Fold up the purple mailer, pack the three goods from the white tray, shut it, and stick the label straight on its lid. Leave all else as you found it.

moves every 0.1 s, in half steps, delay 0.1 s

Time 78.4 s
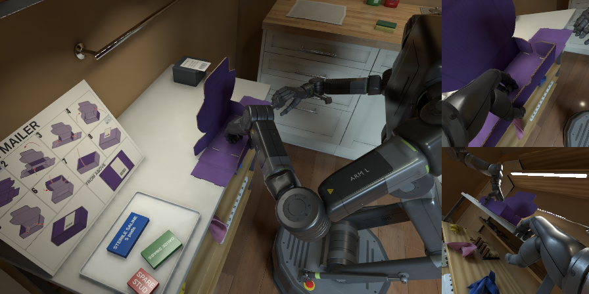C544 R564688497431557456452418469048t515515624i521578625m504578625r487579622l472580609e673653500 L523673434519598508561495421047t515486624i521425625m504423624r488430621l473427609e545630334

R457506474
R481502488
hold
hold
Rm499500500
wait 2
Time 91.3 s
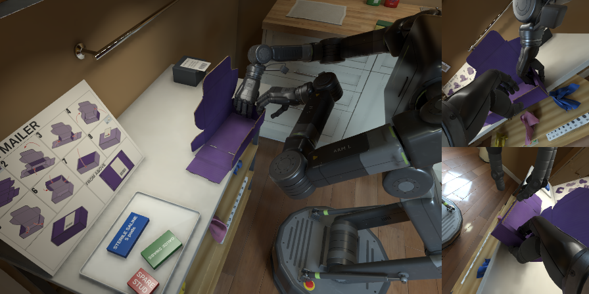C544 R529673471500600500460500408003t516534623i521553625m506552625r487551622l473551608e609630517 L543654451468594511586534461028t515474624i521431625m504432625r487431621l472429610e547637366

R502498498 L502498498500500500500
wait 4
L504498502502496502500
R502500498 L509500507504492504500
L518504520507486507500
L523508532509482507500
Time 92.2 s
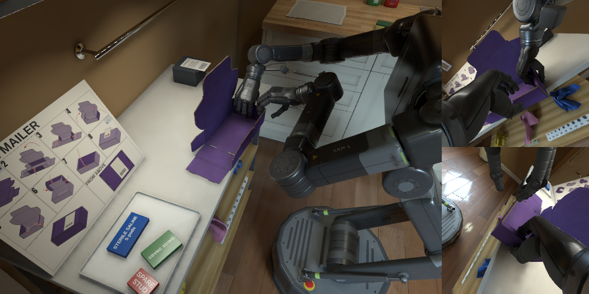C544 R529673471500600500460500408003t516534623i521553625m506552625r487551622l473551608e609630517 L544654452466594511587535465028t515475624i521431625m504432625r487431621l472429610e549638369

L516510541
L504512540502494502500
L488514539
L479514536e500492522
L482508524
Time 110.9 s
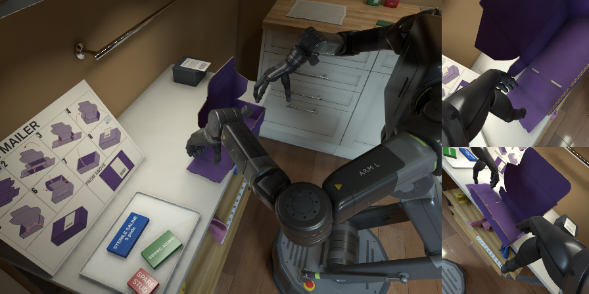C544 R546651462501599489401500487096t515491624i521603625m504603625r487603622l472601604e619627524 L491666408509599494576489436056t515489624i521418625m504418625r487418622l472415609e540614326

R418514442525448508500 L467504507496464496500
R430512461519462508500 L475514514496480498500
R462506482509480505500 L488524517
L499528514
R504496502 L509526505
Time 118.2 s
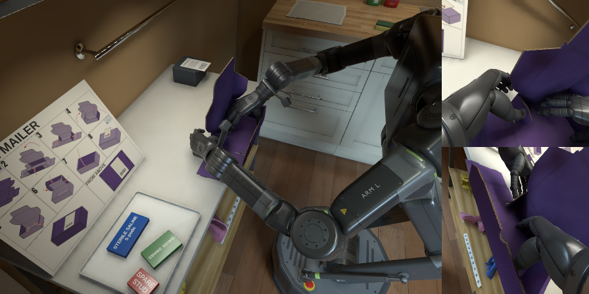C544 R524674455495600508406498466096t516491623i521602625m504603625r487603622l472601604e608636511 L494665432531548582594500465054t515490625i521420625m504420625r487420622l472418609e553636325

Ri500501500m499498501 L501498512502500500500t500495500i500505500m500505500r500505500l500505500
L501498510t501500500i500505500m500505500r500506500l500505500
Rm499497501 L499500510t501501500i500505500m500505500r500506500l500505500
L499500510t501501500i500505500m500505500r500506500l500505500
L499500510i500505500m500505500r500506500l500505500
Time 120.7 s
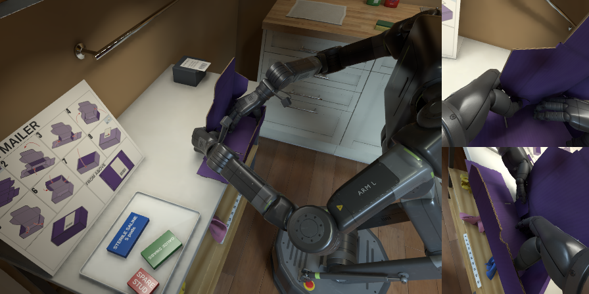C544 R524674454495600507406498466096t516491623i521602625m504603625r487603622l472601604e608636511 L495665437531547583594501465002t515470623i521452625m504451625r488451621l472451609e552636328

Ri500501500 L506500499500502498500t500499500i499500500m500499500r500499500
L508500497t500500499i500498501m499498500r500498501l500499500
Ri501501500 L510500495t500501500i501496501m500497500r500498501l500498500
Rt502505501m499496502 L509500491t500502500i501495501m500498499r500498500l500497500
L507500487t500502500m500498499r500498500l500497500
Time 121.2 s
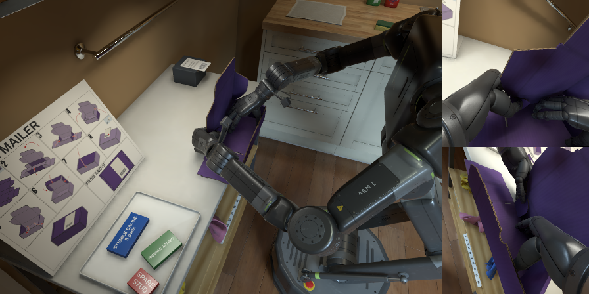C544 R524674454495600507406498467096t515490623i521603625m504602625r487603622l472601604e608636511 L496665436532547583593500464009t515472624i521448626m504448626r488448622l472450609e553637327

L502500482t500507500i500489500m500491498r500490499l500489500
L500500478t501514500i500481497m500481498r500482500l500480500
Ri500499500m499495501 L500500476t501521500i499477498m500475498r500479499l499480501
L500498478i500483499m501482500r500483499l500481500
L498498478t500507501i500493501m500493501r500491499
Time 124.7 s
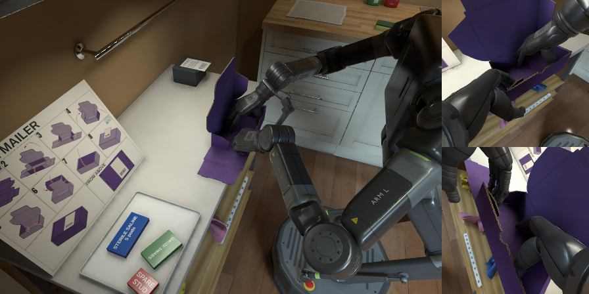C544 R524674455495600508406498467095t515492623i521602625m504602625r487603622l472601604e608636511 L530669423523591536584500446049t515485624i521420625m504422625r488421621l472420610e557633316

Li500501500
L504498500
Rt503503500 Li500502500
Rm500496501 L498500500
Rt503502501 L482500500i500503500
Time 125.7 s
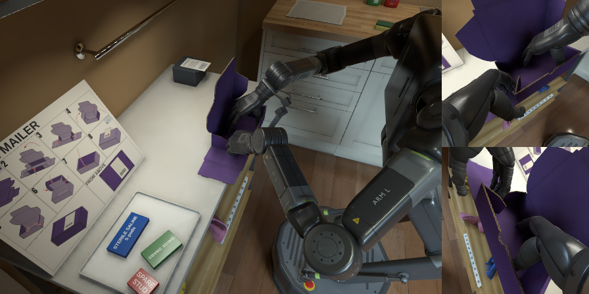C544 R524674454496600508406498467093t516493623i521602625m504601625r487603622l472601604e608636511 L523670419523590536584500446047t515485624i521423625m504422625r488421621l472420610e556630313

L486498463500502500500i500498501
Rm499498501 L493496465498510502500
L491496465496522504500
Rm499499501 L483494466497536510500
L479492468496550517500
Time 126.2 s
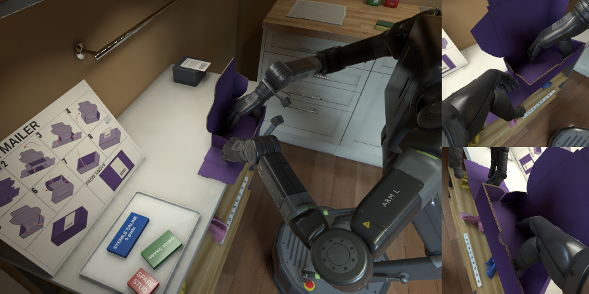C544 R524674454496600508406498467093t516494624i520602625m504601625r487603622l472601604e608636511 L520669411525591532578501438048t515485624i521421626m504422625r488421621l472420610e557625307

L479490470496558520500
L477488468496562524500
L480492458501560528500
L488500439513552533500
Rm500500501 L501510424525542534500
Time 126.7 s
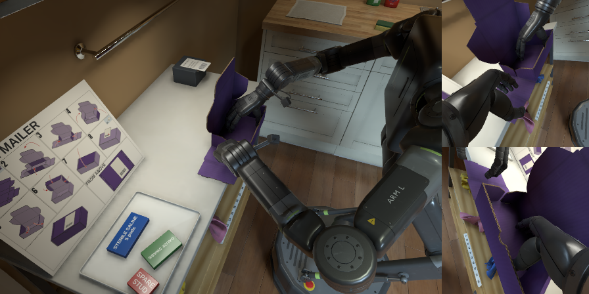C544 R524674454496600508406498466093t516494624i520602625m504601625r487603622l472601604e608636511 L515668400517596522537514408048t515485624i521421626m504422625r488421621l472420610e556617303

L514518418537530533500
L523524423543522530500
L528536437549510527500
L528544453553502527500
L525558467557494525500e602604512
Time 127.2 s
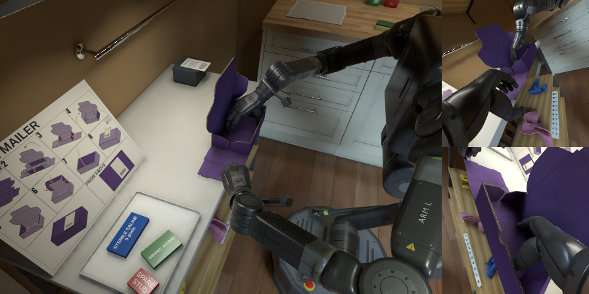C544 R524674454495600508406498467093t516494624i520602625m504602626r487603622l472601604e608636511 L519674384499585553515553416048t515485624i521421626m504421625r488421621l472420610e575622291

Rm500501500 L520572476558486523500e614642553
Rt503501500 L517574488552482517500e608644580
L512566501541482512500e583620588
L501544530529486507500e551588588
Rm499500500 L489526557517488504500e524564580
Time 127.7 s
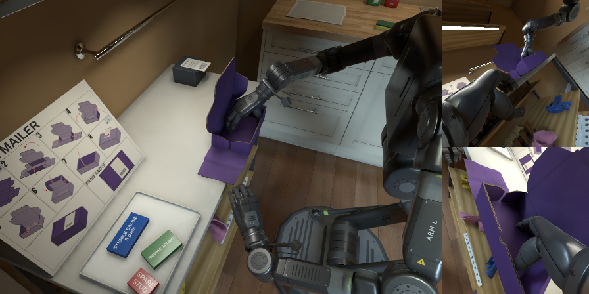C544 R524674455496600508406499467093t515495624i520602625m504603625r487603622l472601604e608636511 L521688382480557579514582444048t515485624i521421626m504422625r488421621l472420610e597651307

L487510557e507538556
L493504533
hold
Ri501500500
Rm500500501
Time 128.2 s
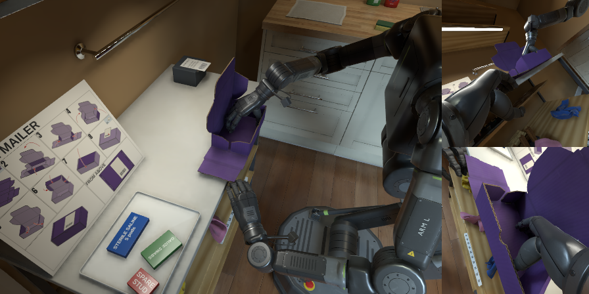C544 R524674454496600508406499467093t515494623i521602625m504602625r487603622l472601604e608636511 L519689389477554581515584448048t515485624i521421626m504421625r487421621l472420610e597655314

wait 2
L498500502
Lr500500501
L498502502500500500500
L498500504
Ll500499500
hold
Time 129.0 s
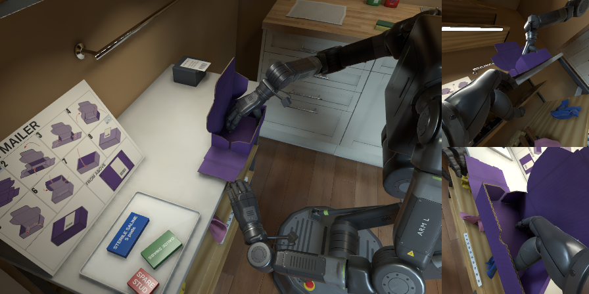C544 R524674454496600508406499467093t515494623i521602625m504602625r487603622l472601604e608636511 L519689389477554581515584448048t515485624i521421626m504422625r487421622l472420610e597656314

Lr500499499
L498500502
Ll500499499
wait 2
Ll499500500
hold
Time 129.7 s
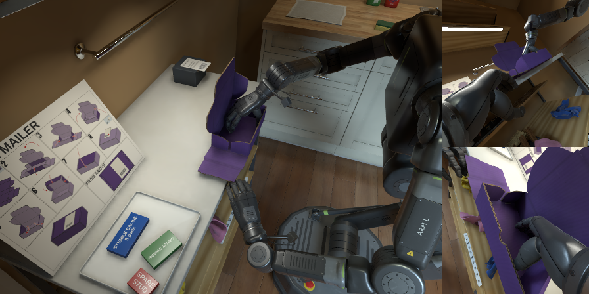C544 R524674454496600508406499467093t515494623i521602625m504602625r487603622l472601604e608636511 L519689389477554581515584448048t515485624i521421626m504422625r487421621l473419610e597656314

hold
hold
Ll499500501
hold
hold
hold
Ll499500500
hold
Lr500501500
hold
hold
hold
Lr500500501
Lr500499501l498500499
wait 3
Lr500500499l499500500
Ll499501500
hold
Ll500501501
Ll500499501
Ll500500501
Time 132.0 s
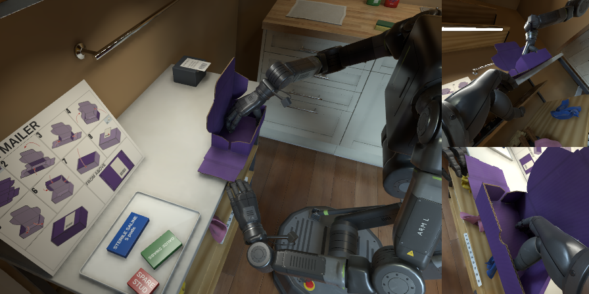C544 R524674454496600508406499467093t515494623i521602625m504602625r487603622l472601604e608636511 L519689390477554581515584448048t515485624i521421626m504421625r487422621l472420609e597656314

Ll499499500
Ll499499500
hold
Ll499498500
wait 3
L502476504t500499500i500501500r500503500l499502500
L504456504t500490499i500505499m500502499l500502500
L500448500496510502500t501479496i500511498m500506499l500502500
L494456497495524507500t502470492i499516497m500509498
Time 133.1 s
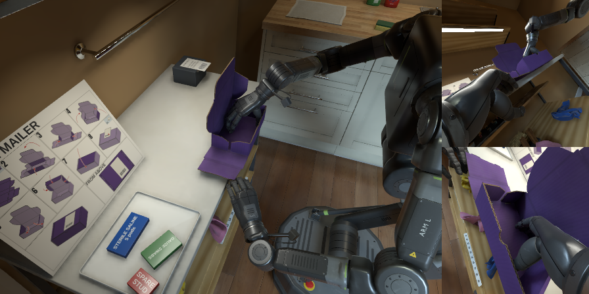C544 R524674454496600508406499467093t515494623i521602625m504602625r487603622l472601604e608636511 L520684390477554581515584448041t515480624i521425625m504423625r487424621l472421609e598654311

Rm500499500 L485464495491542513500t500506501i500498501m500501501
L483472496489554515500e396466502
L482474496487562515500
L482472500485562515500r500499500
L481466508486562517500r500498501
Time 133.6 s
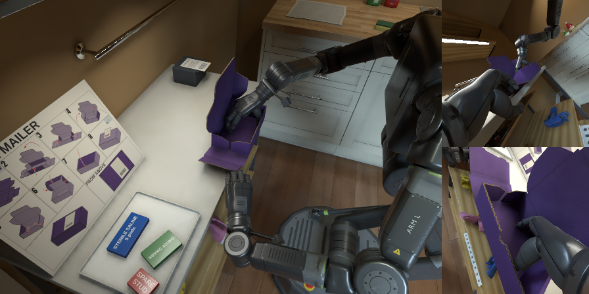C544 R524674454496600508406499467093t515494623i521602625m504602625r487603622l472601604e608636511 L518677388502560580484580442040t515480624i521425626m504425625r487425621l473422610e575646313

L479462514487558515500
Ri499500500 L472458525491542509500
L465460535494522501500r500499500
Rm500500501 L456462548497504494500
L452464561501494490500r500500499
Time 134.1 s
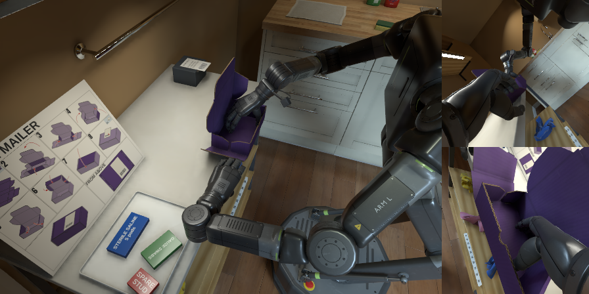C544 R524674455496600508406499467093t516494623i521602625m504602625r487603622l472601604e608636511 L513669391523566571458573446041t515481624i521425626m504425625r488423622l473422610e559640323

L464464568505488485500m500499500
L487464574504484483500r500501500e498508520
L512464585506478477500e522524502
Ri501500500 L529466592506476475500m500498500e536534497
L526476566506482481500
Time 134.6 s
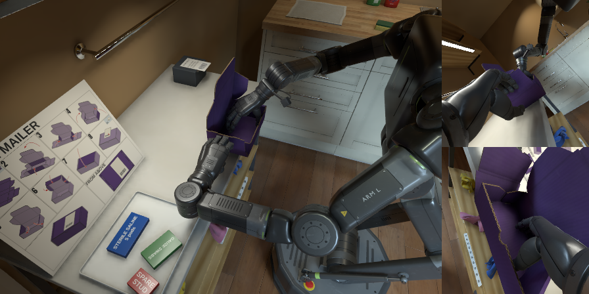C544 R524674455496600508406499467093t516494623i520602625m504602625r487603622l472601604e608636511 L507661408524561575473579445041t515481624i521425626m504426625r488424622l473422610e555641331

hold
L501496506m500501500
Li500498500m500501500
Rm500501500 L500500502
hold
Li500497500
Rm499501501
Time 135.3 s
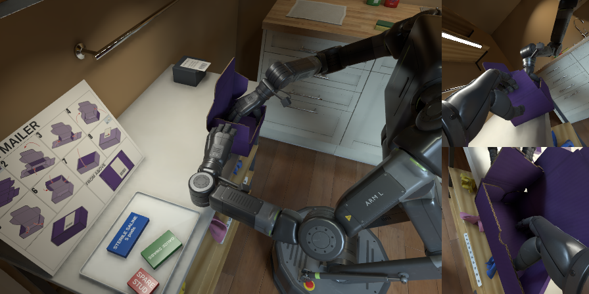C544 R524674455496600508406499467093t516494623i521602625m504602625r487603622l472601604e608636511 L510658416523557579484582445042t515481624i521425625m504425625r488424622l473422610e559644331

hold
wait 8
L500498516
L501496530498500500500
L506496544496500500500
Rm500501500 L512500545490500503500i499499501
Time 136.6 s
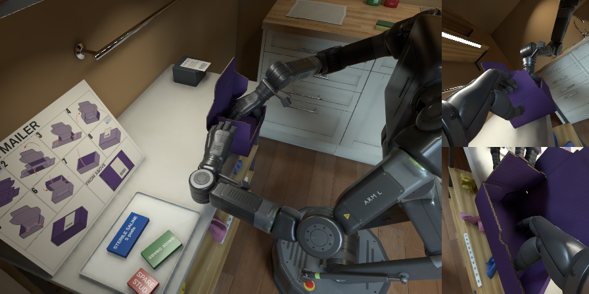C544 R524674455496600508406498467093t516494623i521602625m504602625r487603622l472601604e608636511 L510657419523557579484582445042t515481624i521425625m504425625r488424622l473422610e558645333

L514502543478500506500
Rm500502500 L514504537465500509500
L511504529451500515500
L508506521445500517500e460450480
L506510520441500518500
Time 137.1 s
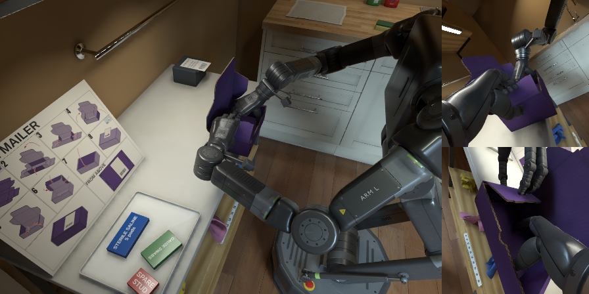C544 R524674455496600508406499467093t516494623i521602625m504602625r487603622l472601604e608636511 L513659427517580557477560423042t515482624i520424626m504426625r488424622l473422610e553639332

L506516518441500518500i501501499
L506518518443500517500
L504520516445500517500m500498501
L503522514449500515500
L501522510453500515500
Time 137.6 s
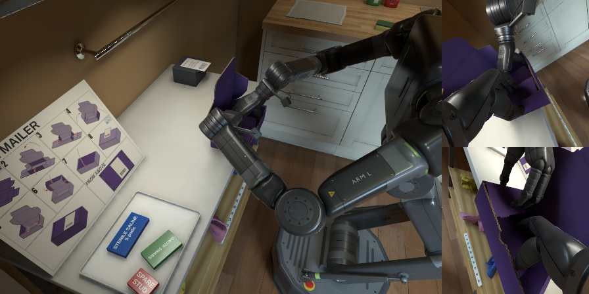C544 R524674455496600508406499467093t516494623i521602625m504602625r487603622l472601604e608636511 L513663429506598519472520406043t515482624i521425625m504425625r488424622l473422610e545629334

L501516506469500509500
Rm499501500
hold
Lm500501500
hold
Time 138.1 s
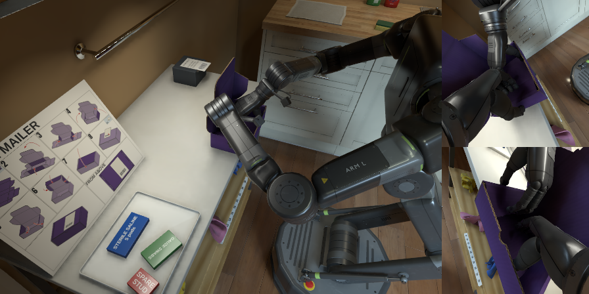C544 R524674455496600508406499467093t516494624i521602625m504603625r487603622l472601604e607636510 L513666429500600502471502404043t515482624i521425625m504423626r488424622l473422610e540625340

Rm499501501
Ri499500500
Lm500502500
hold
hold
hold
Lt499498500
Lm500503499
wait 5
Lt500498500m500504499
hold
hold
Lm500504500
hold
L500500500
Lt501498500
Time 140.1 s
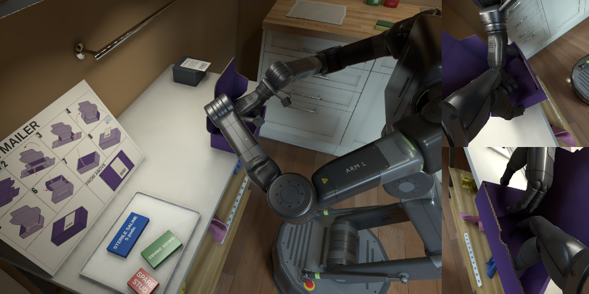C544 R524674455496600508406499466093t516494623i521602625m504602625r487603622l472601604e608636511 L513666429501600502471502404042t515482625i521425625m504425625r488424622l473422610e541625340

Lm501504499
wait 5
Lm499503499
hold
Lt500498500
Lm500503500
hold
hold
hold
Rm500501500 L500514500498500500500i500501500m500502500r500502500
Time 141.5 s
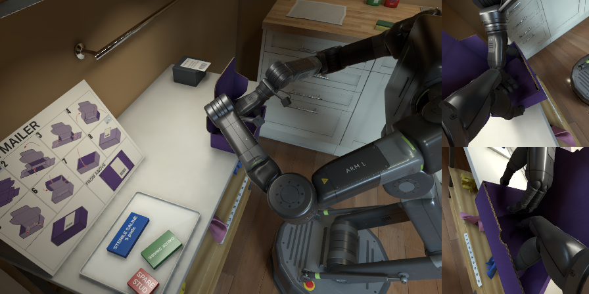C544 R524674455496600508406499466093t516494624i521602625m504602625r487603622l472601604e608636511 L513666429501600502471502404042t515482625i521425625m504425625r488424622l473422610e541625340

L500526498496500500500t500499500i500504500m500501500r500505500l500504500
L500538496496502500500r500505500
L499536494i500504500m500499500r500505500l500504500
Rm499501500 L499528494500504500500t500498500i500499500m500501500r500501500l500505500
L497516492500504502500t500492499i500502500m500502500r500501500
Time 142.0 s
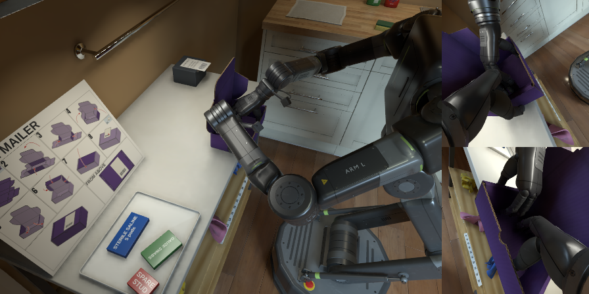C544 R524674455496600508406499467093t516494624i521602625m504603625r487603622l472601604e608636511 L513673428500600500470500405038t515481625i521429625m504426625r488430622l473427610e542627340

L497506492500504500500t500491499i500503500r500501500l500504500
L497502492500504500500m500503500
Ri501500500 L499500492500504500500t501494499i500505499m500504499l500503500
Rm499501501 L499498494502504500500t501494499i500506499m500504499r500502499l500503500
L499496492502504498500t500494499i500507499m500504499r500503499
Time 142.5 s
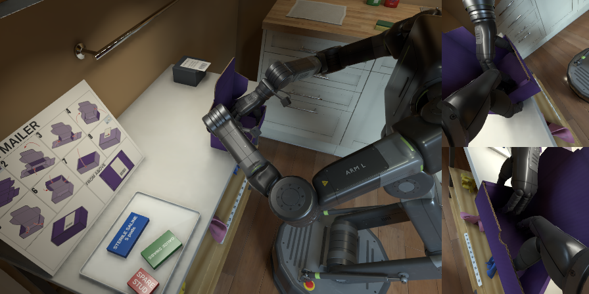C544 R524674455496600508406499467093t516494624i521602625m504603625r487603622l472601604e607636511 L513674427500600501466501406027t515472624i521430625m504429625r487430622l473432610e542628340

L497496492504502498500t500494498i500508498m500504499l500502500
L497494492t500493498i500509498m500505499
L497494494502500500500t501493498i499510498m500505499l500502500
L497494494t501492498m500506499r500502500
Lt501491498i499511498r500503500
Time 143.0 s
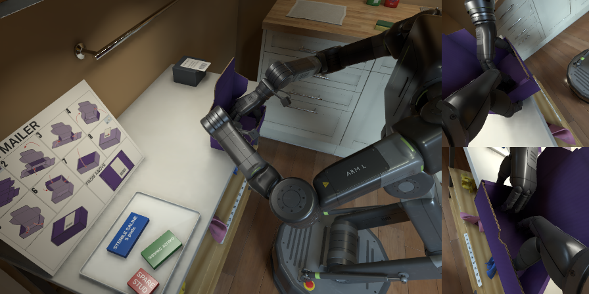C544 R524674455496600507406499467093t517495624i521602625m504604625r487603622l472601604e608636511 L513673426501600503465503406024t515470623i521431625m504431625r487432621l473435610e542628339

Rm499499500 L498496496496500502500t501489497i500512497m501506498
L498498496494500503500t501488497i500513497m501507498r500503499l500501500
Lt501487496i500514496m500508498r501504499
Lt501486496
Rm499498501 Lt501485495i499515496
